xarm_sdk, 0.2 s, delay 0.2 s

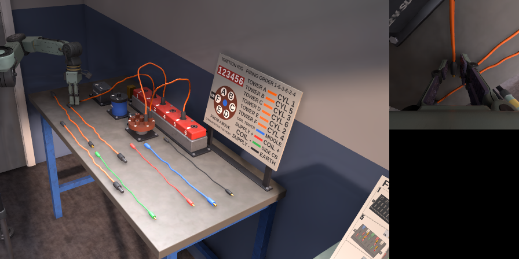R 537 -1 23, -5 -13 -99, -53 -84 14, 27. Base. Camera 76 -1790 909, 47 73 -50, 86 -51 7
arm.set_servo_cartesian([536.9, -1.0, 23.4, 172.2, -1.3, -32.4])
arm.set_gripper_position(189)
base.move(0.0, 0.0, 0.0)

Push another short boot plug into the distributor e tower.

arm.set_gripper_position(0)
base.move(0.0, -0.1, 0.0)
